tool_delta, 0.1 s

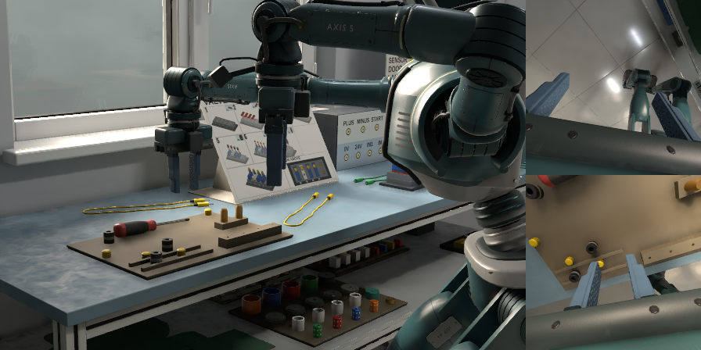R -154 339 1497, 1 100 0, 77 -1 64, 35. L 23 216 1072, 0 100 0, 8 0 100, 110. Base. Camera 475, 0 21 98, 100 -1 0

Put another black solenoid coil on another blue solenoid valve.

R496458530501501500500 L500500500500500500500 B500500500
